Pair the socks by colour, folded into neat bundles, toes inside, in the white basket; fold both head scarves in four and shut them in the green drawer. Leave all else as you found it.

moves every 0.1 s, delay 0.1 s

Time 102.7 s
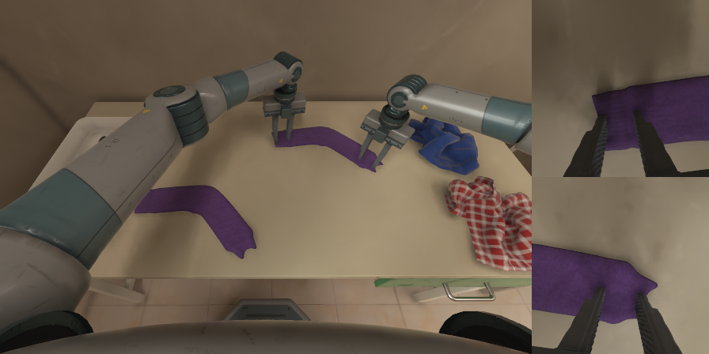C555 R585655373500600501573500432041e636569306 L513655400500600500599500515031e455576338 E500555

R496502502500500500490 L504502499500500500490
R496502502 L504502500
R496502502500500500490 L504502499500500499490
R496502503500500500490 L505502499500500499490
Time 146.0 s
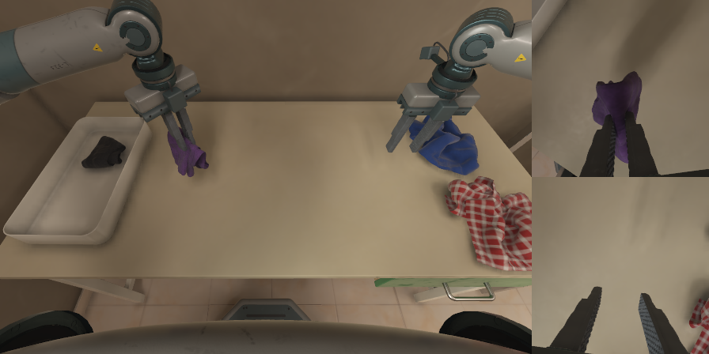C555 R586612350500600500600500499050e649543292 L450607348501600500568499573013e371553318 E500555

hold
hold
hold
hold
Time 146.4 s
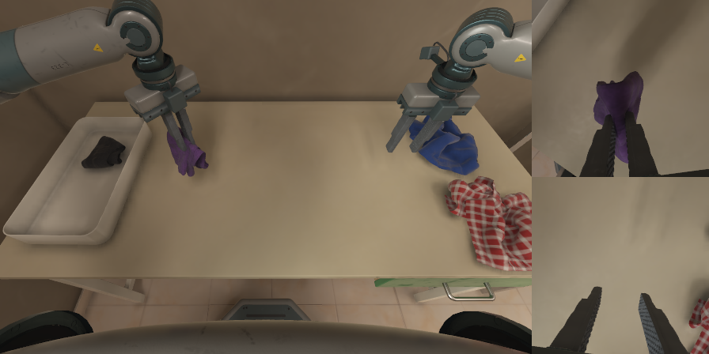C555 R586613350500600500600500499050e649543292 L450607348500600500567500574013e371553318 E500555

hold
hold
hold
hold
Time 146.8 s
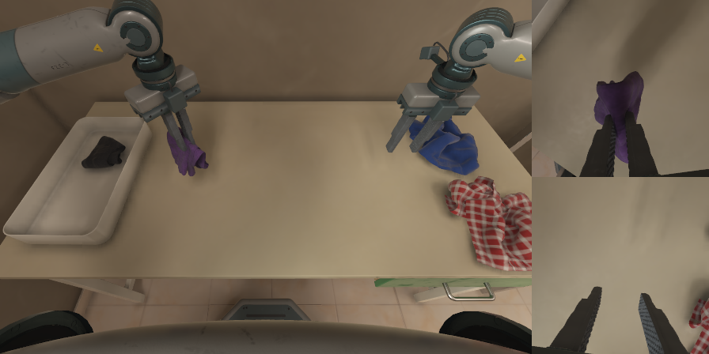C555 R586613350500600500600500499050e649543292 L450607348500600500567500574013e371553318 E500555

hold
hold
hold
hold
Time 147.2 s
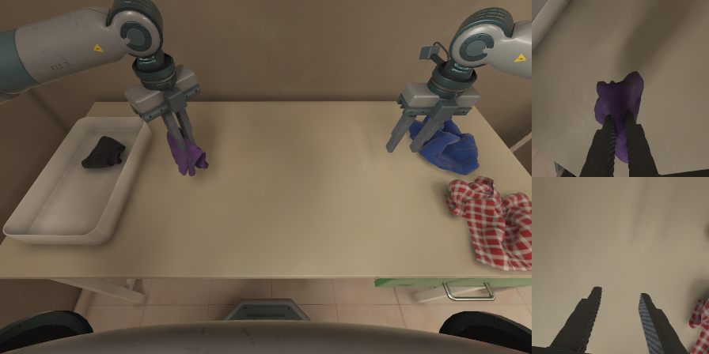C555 R586613350500600500600500499050e649543292 L450607348500600500567500574013e371553318 E500555

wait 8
L480498500501493499500
L461497500502487499500
L445497501503483498500
L439497500504481498500
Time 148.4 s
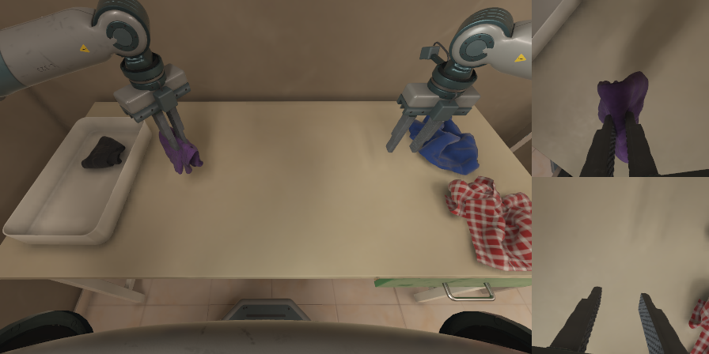C555 R586613349500600500600500499050e649543292 L445607348501600501563499577013e367553315 E500555

L438497500504481498500
L438497501503481499500
L439496501503481499500e466496454
L439496501503481499500e470495455
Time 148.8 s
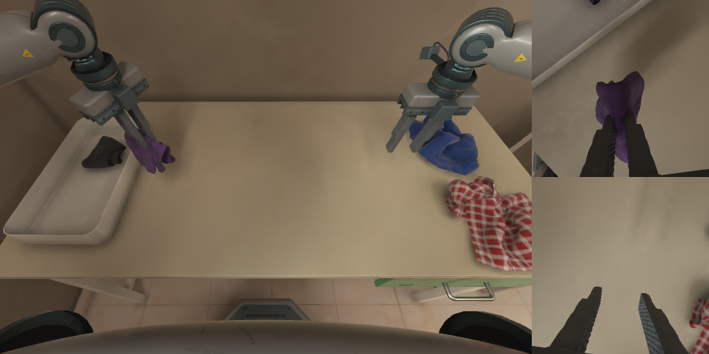C555 R586612350500600500600500499050e649543292 L423606349503600505544494589013e353553300 E500555

L438496501504480499500
L439497501504481499500
L442499500505484499500
L446501500505487500500
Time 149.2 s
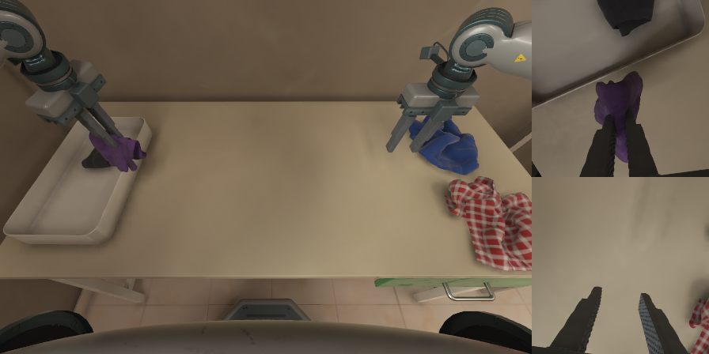C555 R586613350500600500600500499050e649543292 L406605350503600509527491596013e344552285 E500555

L449503501506490500500
L451503501506491500500
L451503501507492499500
L451503501507492499500
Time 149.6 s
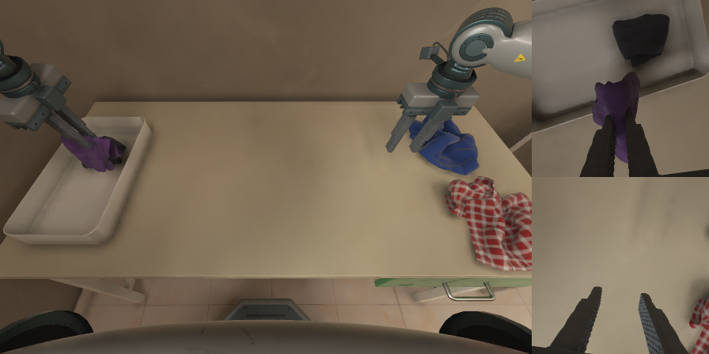C555 R586613350500600500600500499050e649543292 L389606350502599515515485598013e338552272 E500555

L451504500507492499500
L453505501507492500500
L461514502508493500500
L470524503510494500500
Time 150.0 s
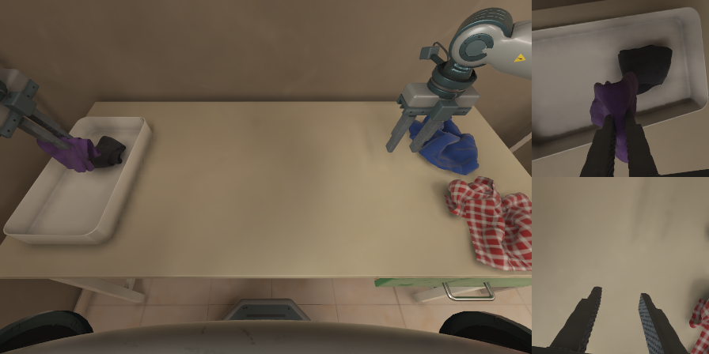C555 R586612350500600500600500499050e649543292 L371608351501597523506477597013e335552260 E500555

L477533503512495500500
L481535503513496500500
L487533501512497500500
L493531499510498500500
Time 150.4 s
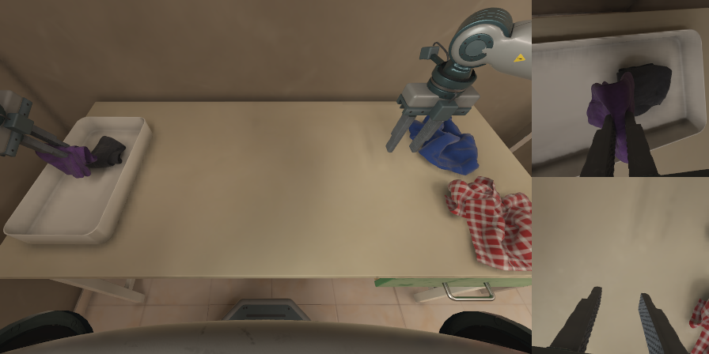C555 R586613350500600500600500499050e649543292 L364617352500594533501467594013e333552251 E500555

L498529499509499499500
L500529498509500499500
L501529493510500500500
L500529486511500500500
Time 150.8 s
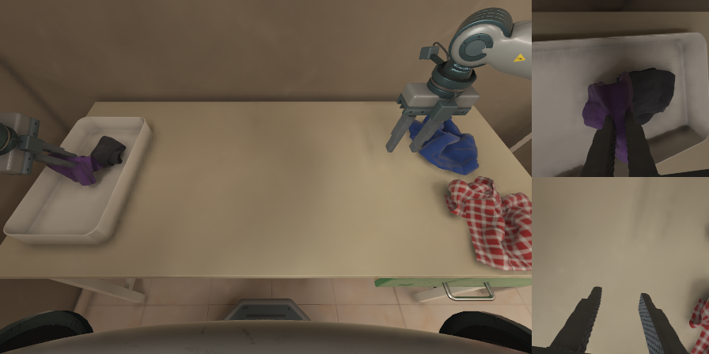C555 R586613350500600500600500499050e649543292 L362629352500590544500456590013e332552245 E500555

L500528479512500500500
L501527473513500500500
L501527469512500499500
Re500500501 L502525467511500499500e500494473
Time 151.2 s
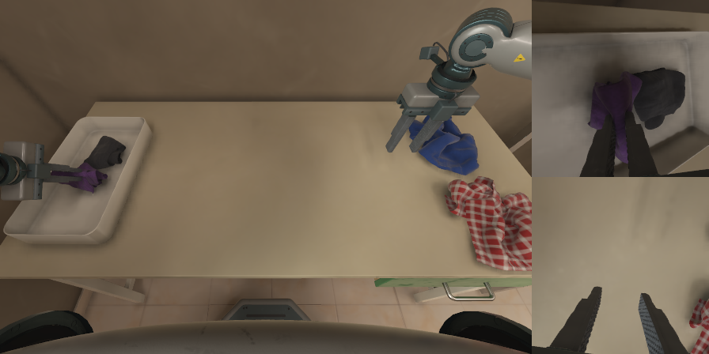C555 R586612350500600500600500499050e649543293 L362639346499583555500445583013e332550238 E500555

L502523467509500499500
L502520468508500499500
L501517471506501500500
Re499500502 L501513476506501500500e501503482
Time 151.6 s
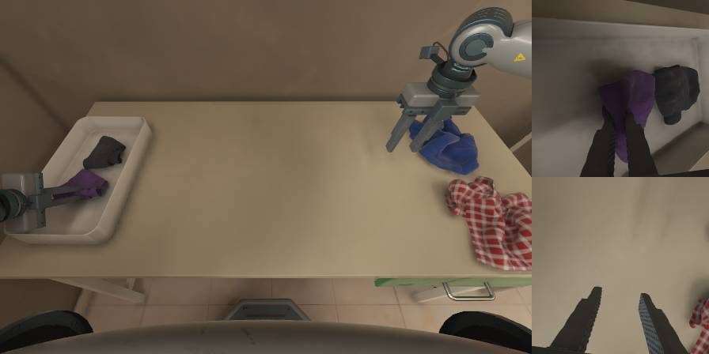C555 R586612350500600500600500499050e649543293 L362645337500578563500437578013e332548229 E500555

L501509483e500506486
L501504490503500500500
hold
hold
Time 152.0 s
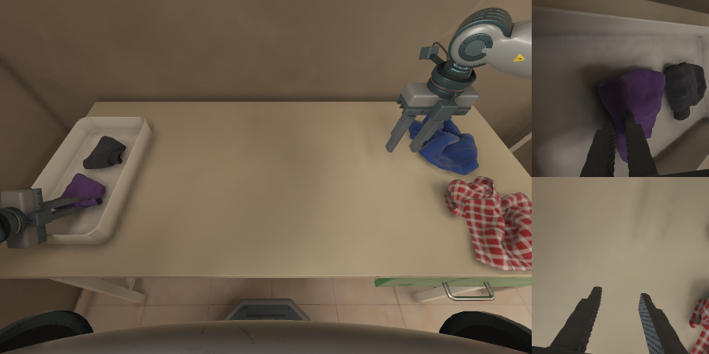C555 R586612350500600500600500499050e649543293 L362649331500575567501433575013e332549225 E500555

hold
hold
hold
hold
L501499499
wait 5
L501498500501500499510
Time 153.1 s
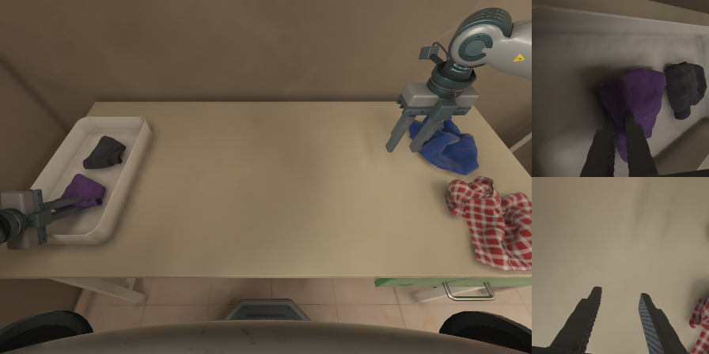C555 R586613350500600500600500499050e649543293 L362650331500575567501433575013e332549224 E500555

L501497500501500499513
L500496499
L500495498500500500504
L500492495
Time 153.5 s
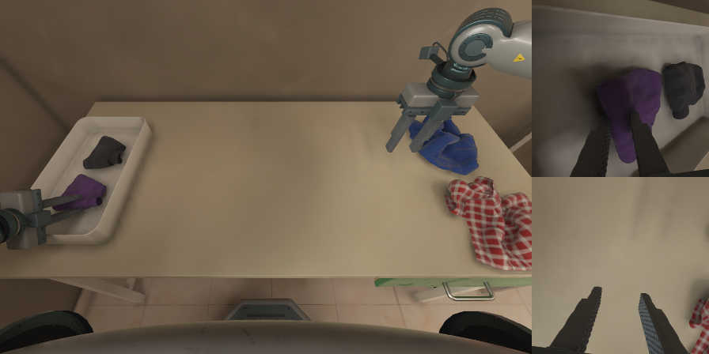C555 R586613350500600500600500499050e649543293 L362649331501574567500433574030e332549224 E500555

L501489492500500500504
L501487490
L501486488
L500484486
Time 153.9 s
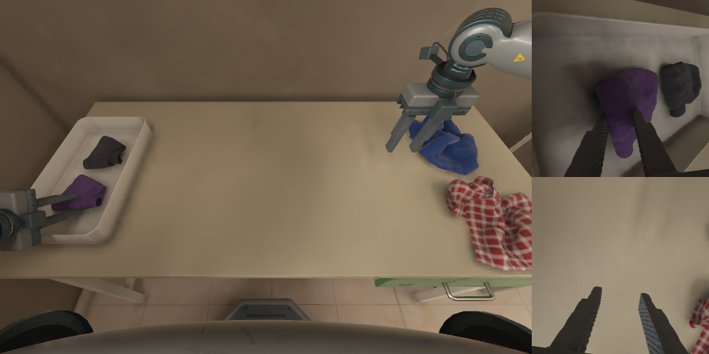C555 R586613350500600500600500499050e649543293 L362646329501574567500433574034e333547221 E500555

L500482485500500500504
L500479485
L501479485499500501507
L504477492495502501500
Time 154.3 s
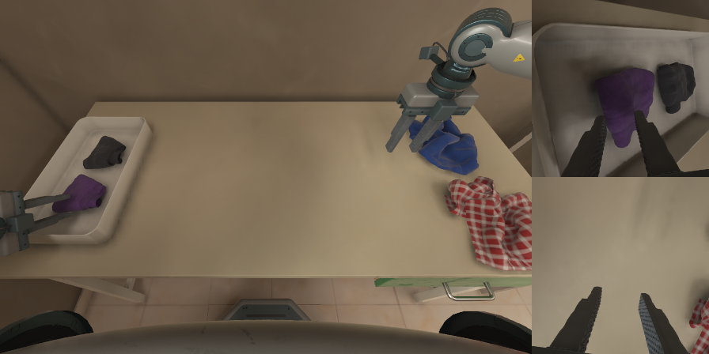C555 R586612350500600500600500499050e649543293 L362641325501574567500433574038e334544215 E500555

L509476501489504501507
L514474508484507501500
L517474511481508501508
L519473511480509501500
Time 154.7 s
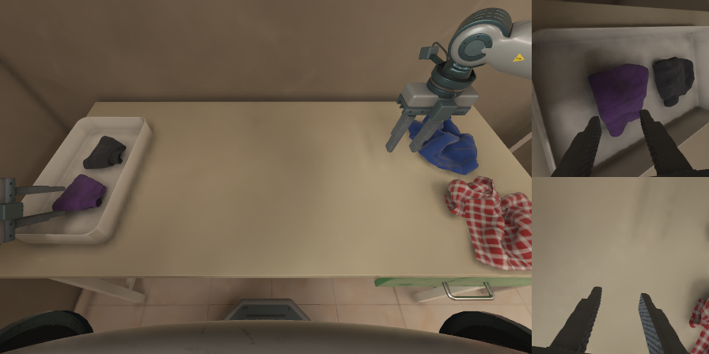C555 R586613350500600500600500499050e649543293 L364633325502582557505443582060e334537216 E500555

L520472510480509501507
L524474510482510501500
L528478510484511502508
L531481511486512502500
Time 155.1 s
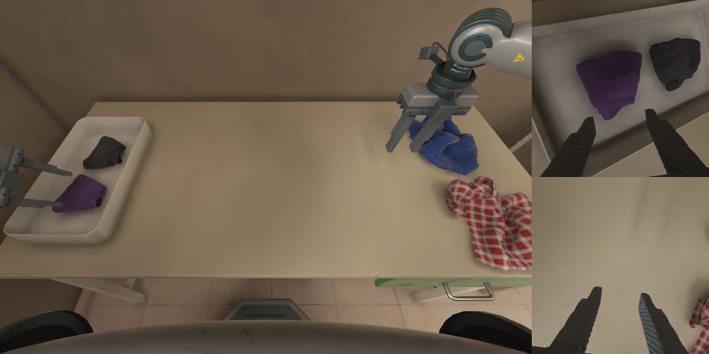C555 R586613350500600500600500499050e649543293 L371625328505592538514462591075e333539227 E500555

L531482512488512503507
L531483512488512503500
L531483512488512504508
L531483512488512504500
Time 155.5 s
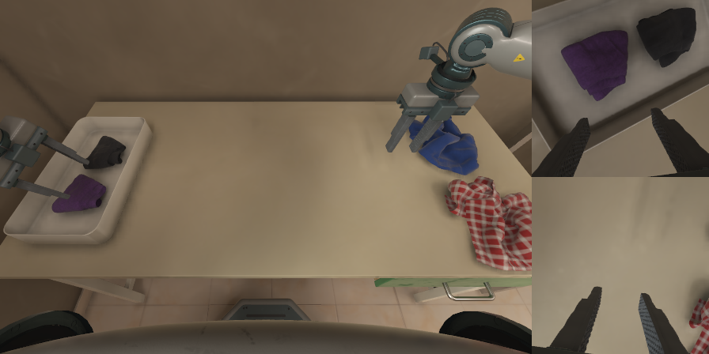C555 R586613350500600500600500499050e649543293 L381619332507597523528476593090e332549241 E500555

L531484512489512504500
L524487509491510503500
hold
hold
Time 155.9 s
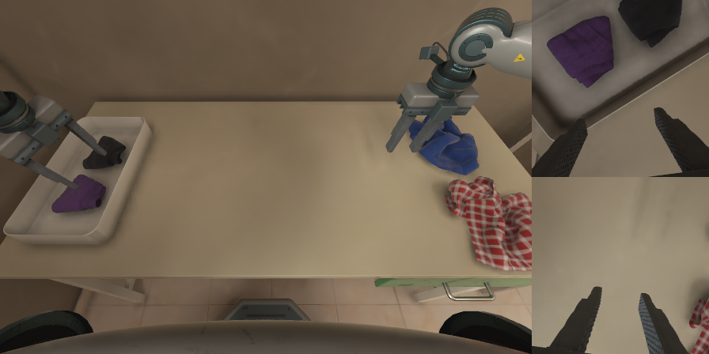C555 R586613350500600500600500499050e649543292 L389615336505599511540488591090e335558260 E500555

hold
hold
hold
hold
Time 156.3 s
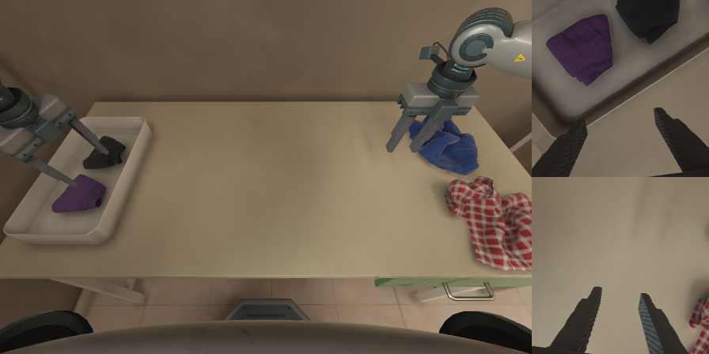C555 R586612350500600500600500499050e649543293 L390614336505599510541489590090e336559263 E500555

hold
L501500499
L501500499
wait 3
B500496500
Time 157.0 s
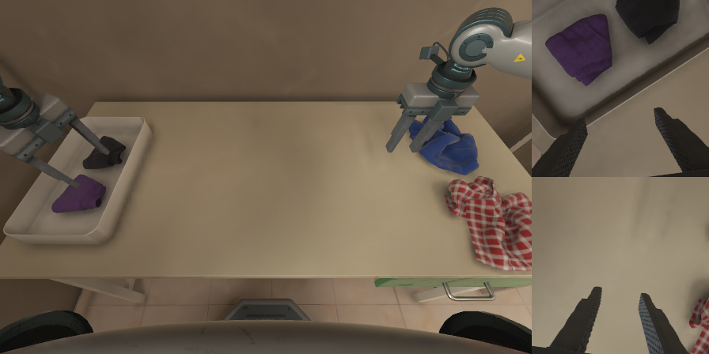C555 R586613350500600500600500499050e649543292 L390614336505599510541489591090e336559263 E500555

B499488500
B497478500
B495469500
B495459500
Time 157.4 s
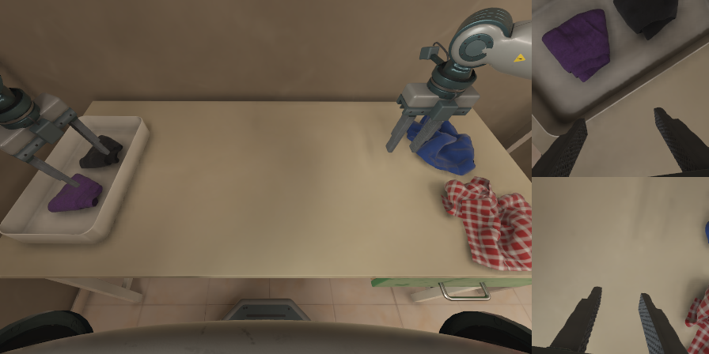C555 R587612350501600500600499500050e651543292 L391615336505599510541489591090e337559263 E500555

B494451500
B493445500
B492440499
B492436499
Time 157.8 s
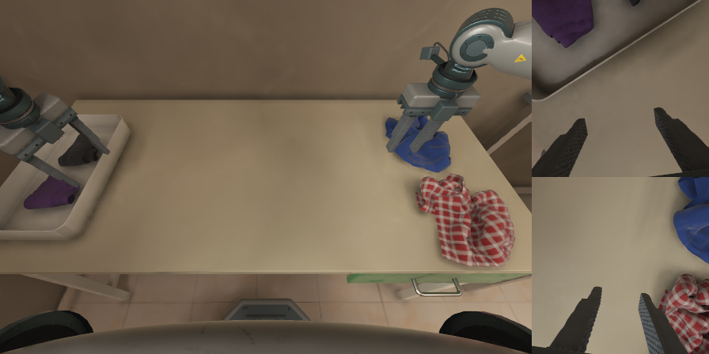C555 R587613350500600500600500499050e650543292 L391614336505599510541489590090e336559263 E500555

B492433500
B492432500
B491432499
B491434499
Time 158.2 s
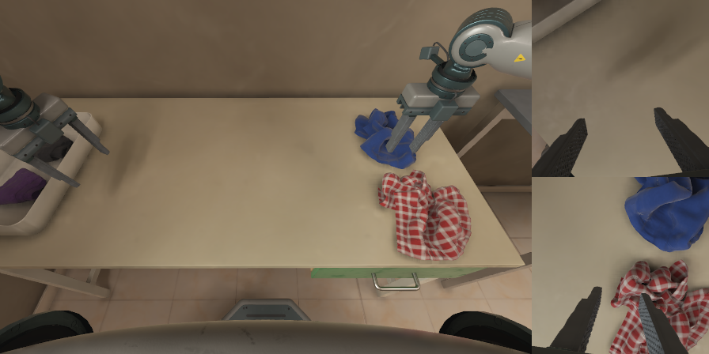C555 R586612350500600500600500499050e653543292 L390614336505599510541489591090e340559263 E500555

B492437500
B493442500
B494448500
B494455500
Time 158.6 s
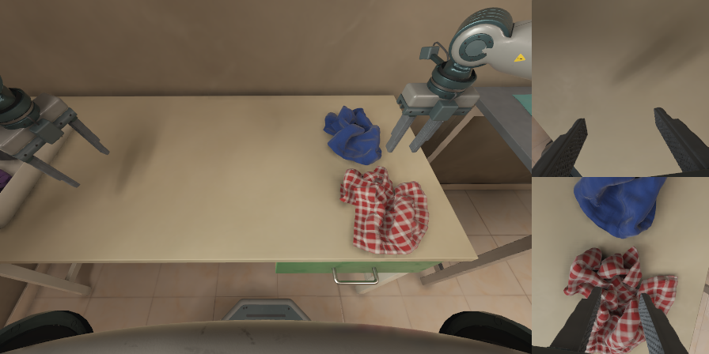C555 R586613350500600500600500499050e649543293 L390614336504599510541489591090e335559263 E500555

B495463500
B496472499
B498482500
B499492500
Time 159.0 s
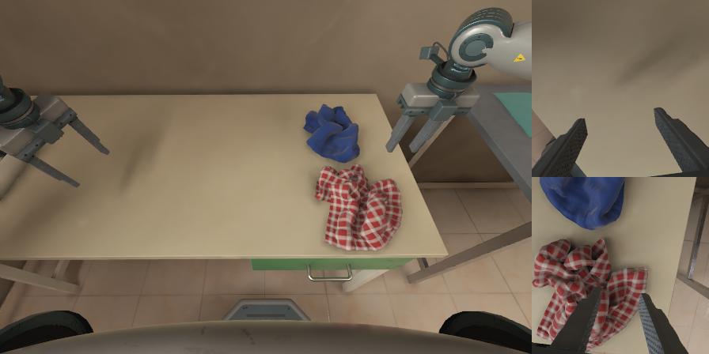C555 R586613350500600500600500499050e648543293 L390614336504599510541489591090e335559263 E500555

hold
hold
hold
hold
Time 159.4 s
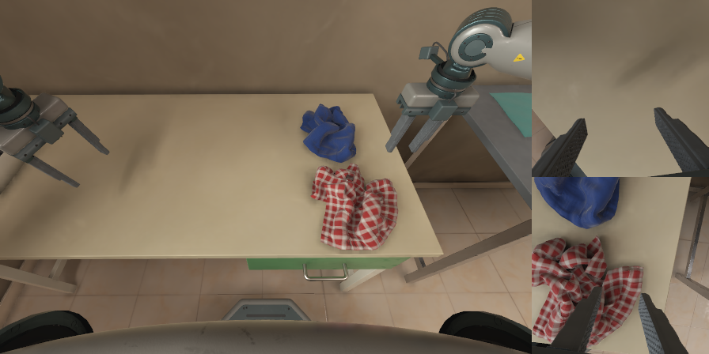C555 R586612350500600500600500500050e649543292 L390615336505599510541489591090e336559263 E500555

hold
hold
hold
hold
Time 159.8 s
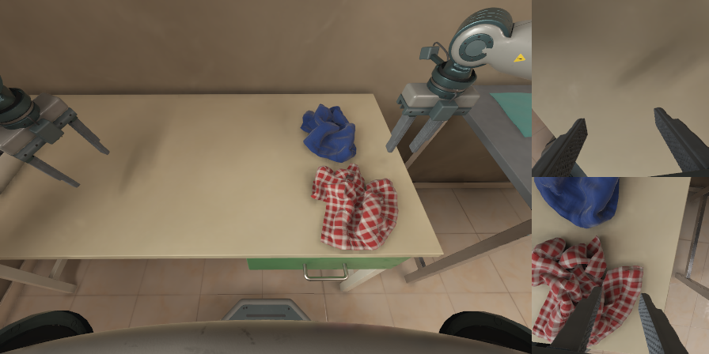C555 R586613350500600500600500499050e649543292 L390614336505599510541489591090e335559263 E500555

R501502499 L521500495500500500496
R502506499 L542501492499499500493
R503509499 L560501489
R504510499500501500497 L566502489499499501496
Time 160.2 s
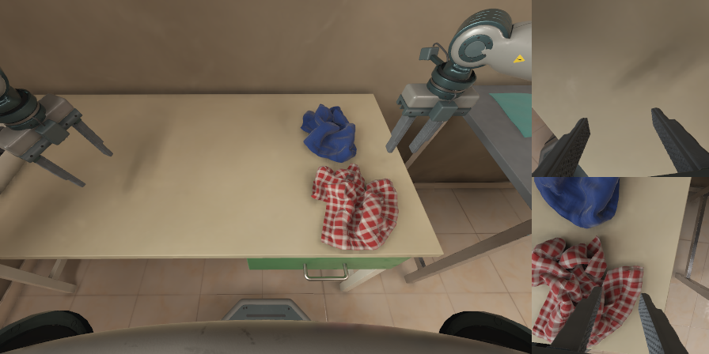C555 R586613350500600500600500500050e650543293 L396615336505599510541489591083e337561266 E500555

R504510499 L567502488499499501500
R503509498 L567502488499499501496
R503509498 L566502487498499500500
R503509498 L567502487498499500497e539511560
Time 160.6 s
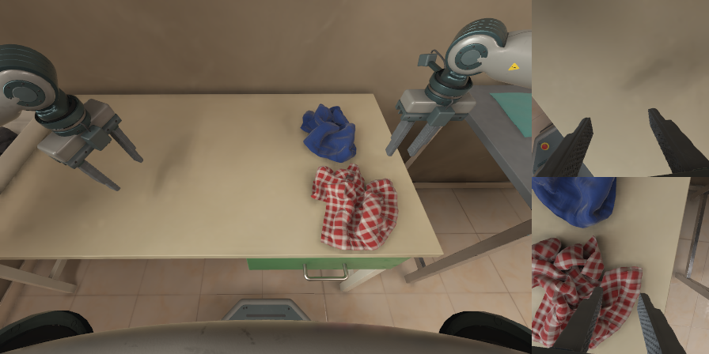C555 R587617350500600500600500499047e650545292 L417615332503600509540491591075e344568283 E500555

R503509498500501500500 L567502488498499500500e540497560
R503509499 L567501488499499500496e544490560
R503509499 L567501488499499500500e548486559
R502509499500501500497 L566502487499499500496e554487557
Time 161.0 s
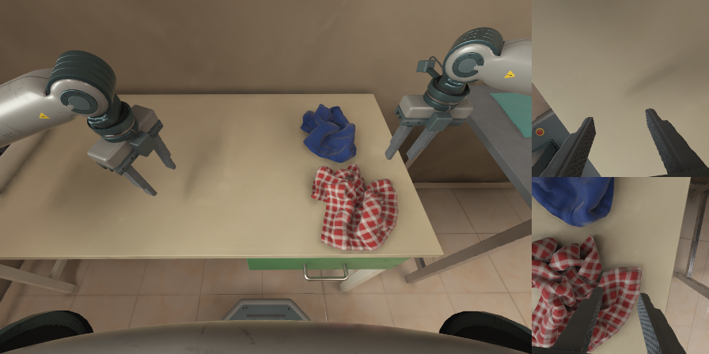C555 R588620349500600500600500498047e650546291 L438617328503600507539493592068e357570302 E500555

R502509498500500500497 L566502487498499500500e557489554
R502509498 L566502487498499500497e563484552
R502509498500500500500 L566502487498499500500e565487548
R502509499 L566502488499499500496
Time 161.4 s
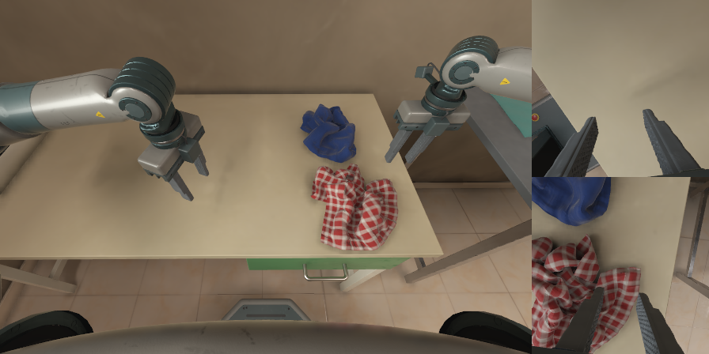C555 R589623349500600500600500497044e650547291 L457617325502600505538494592061e375565320 E500555

R502509499501501500500 L566502488499499500500
R502509499 L566502488499499500497
R502509498 L566502487499499500500e573490528
R502509498500501500497 L566502487499499500496e570486524
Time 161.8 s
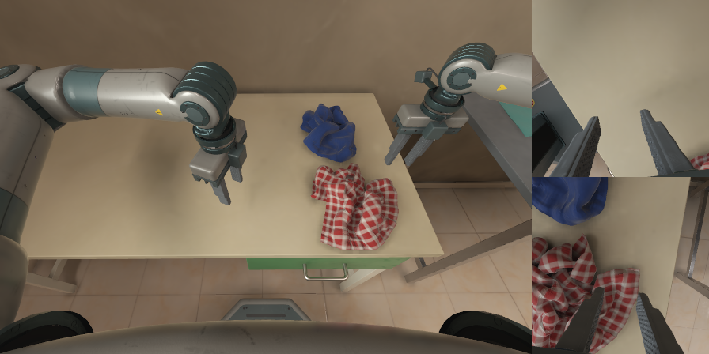C555 R590626349500600500600500497044e650548290 L481618321501600504536496593054e398563334 E500555

R502509498500501500497 L566502487499499500500e570488519
R502509499 L565503487499499499497
R501509499 L560508487499499499500
R501510499 L556514486499499499500
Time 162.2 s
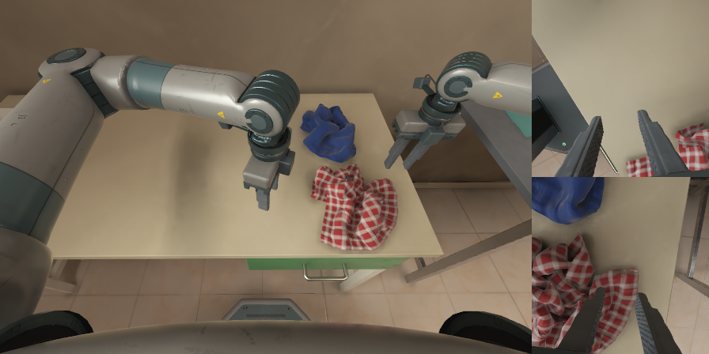C555 R591630349500600500600500496041e650550290 L503619317500600502535498594047e422560341 E500555

R501510499500501500500 L552519485
R501510499 L550522484499499500495
R501510499 L550522484
R501510499500501500500 L550522485
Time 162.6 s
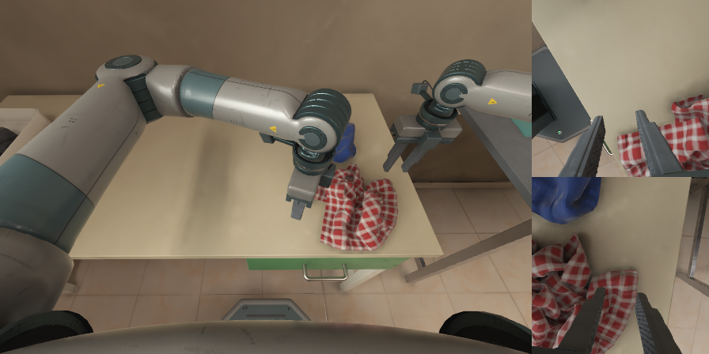C555 R591634349500600500600500495041e650551290 L520625313500600501534499594042e441564341 E500555

R501510499 L549522485
R500509499 L547521486500499499500
R500507499 L533515489
L518508493500500499497
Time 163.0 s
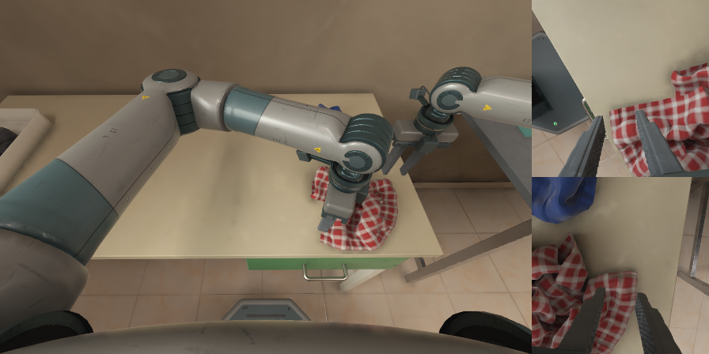C555 R592637349500600500600500494041e650553290 L536632308499600500534500594042e458569339 E500555

L506502497500500499500
hold
hold
hold
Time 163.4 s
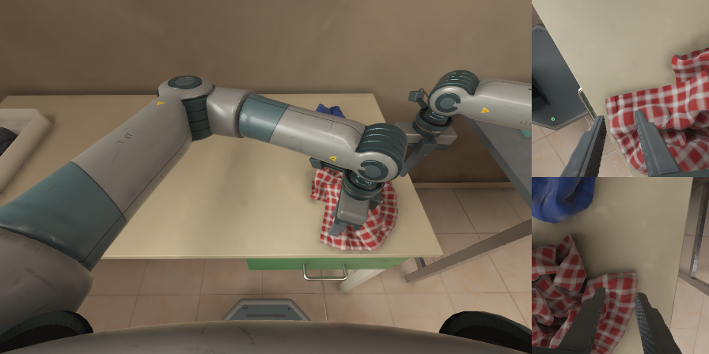C555 R592638349500600500600500494041e650553290 L541635307500600500533500594039e462571338 E500555

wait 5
L498498499
hold
hold
hold
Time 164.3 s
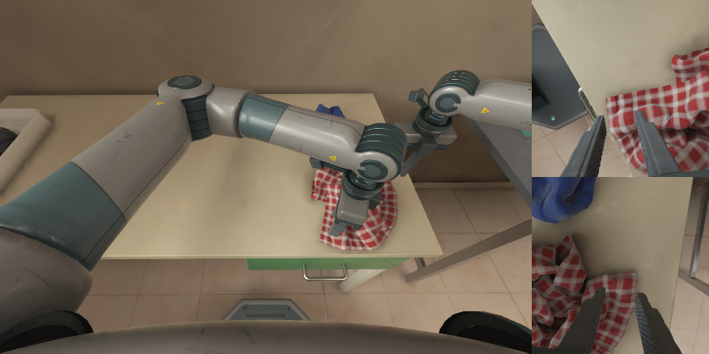C555 R592638349500600500600500494041e650553290 L541634307500600500533500594039e462571338 E500555

R500512502 L497516501
R501524504501499500500 L495532502
R501531504 L495541502
R501529503e496510505 L497538501
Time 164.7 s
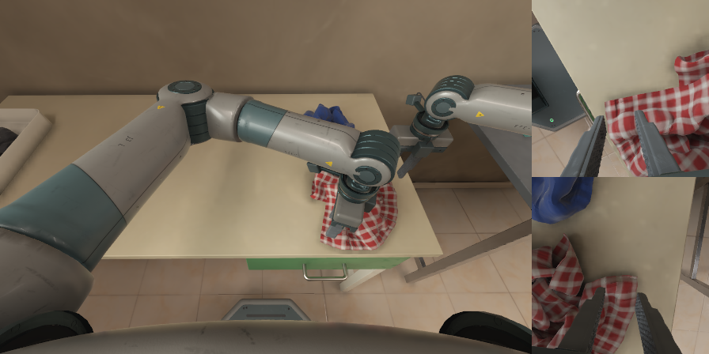C555 R592643350500600500600500495041e650555290 L540640308500600500533500594039e461573338 E500555

R500526501 L498534500
R500523499 L499530499
R499516499 L499521499
hold
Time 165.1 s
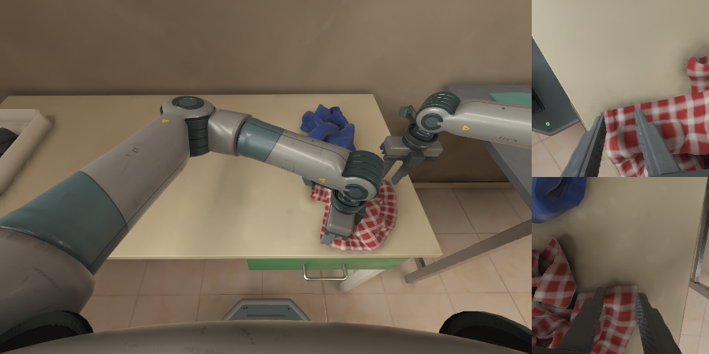C555 R592652351500600500600500495041e649558292 L540652308500600500533500594039e460580336 E500555

hold
R499500499 L499500499
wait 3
R499499499 L499500499
R499500499 L499501499
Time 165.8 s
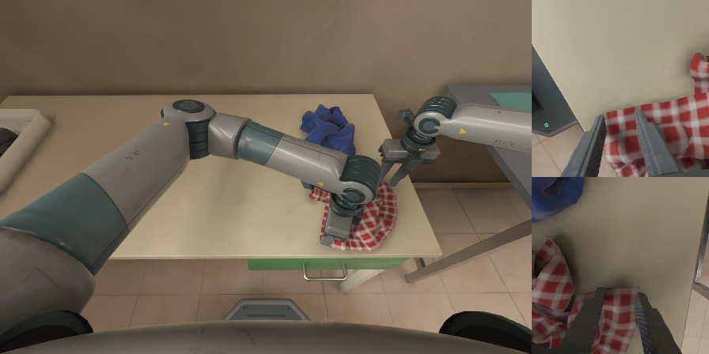C555 R592654350500600501600500495041e648559292 L540654308500600500533500594039e460582335 E500555

R499501499 L499502499
R499502499 L499502499
R499502499 L499502499
R499502499 L499502499
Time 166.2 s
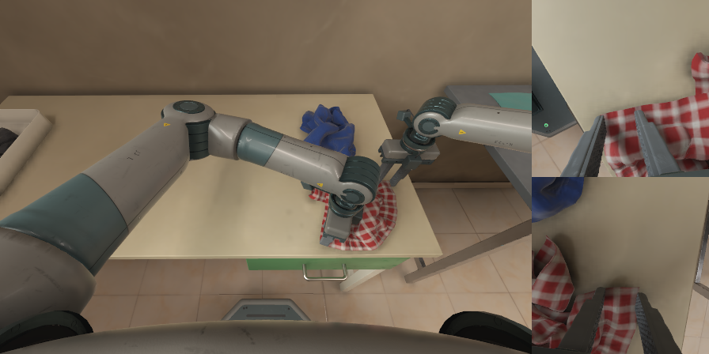C555 R592654350500600501600500495041e648560292 L540655308500600500533500594039e460582335 E500555

R499502499 L499503499
R499502499 L499503499
R499502499500500499492 L499503499501500500494
L499502500
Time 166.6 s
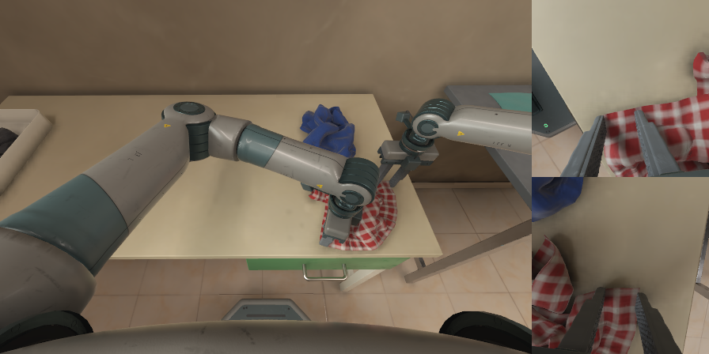C555 R592656350500600501600500495041e648560292 L540656308500600500533500594039e460583335 E500555

L499502499
R500500499500500500500 L499502499500500500500
R500501499500500500492 L499502499500500500491
hold
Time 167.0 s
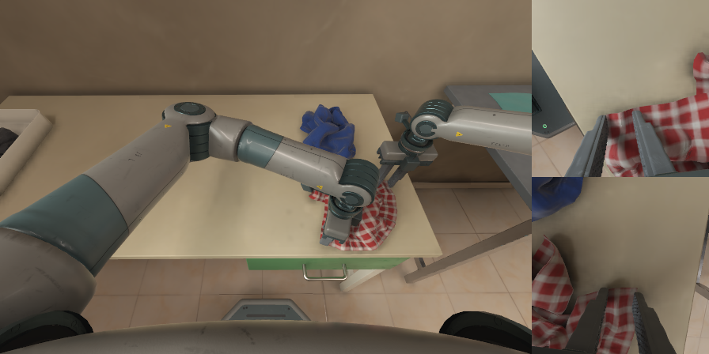C555 R592656351500600501600500495033e648560293 L540656308500600500533500594033e460583335 E500555

hold
R500502499
R500502499500500500493 L499502500500500500494
hold
R500501499 L499501500
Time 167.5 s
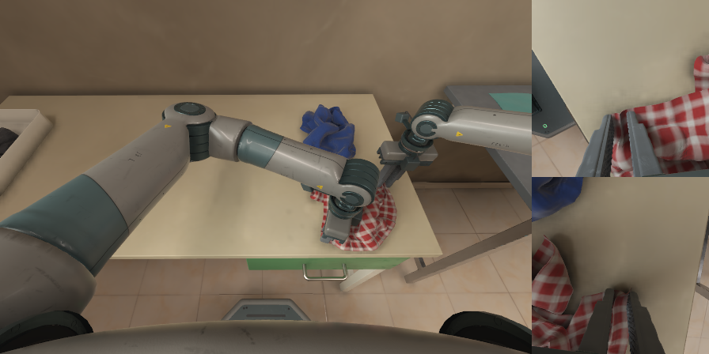C555 R592656351500600501600500495018e648560293 L540656308500600500533500594019e460583335 E500555

hold
R500501499500500500493 L499502500500500500493
hold
R499502499 L499501499
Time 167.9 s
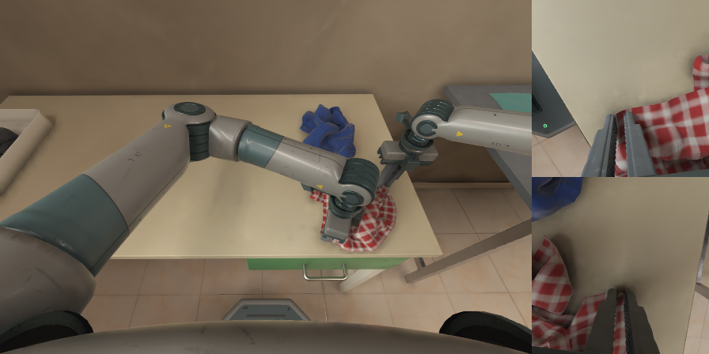C555 R593656351500600500600500495012e648560293 L540656308500600500533500594012e460583335 E500555

hold
R499501499500500500496 L499502499500500500496
hold
hold
hold
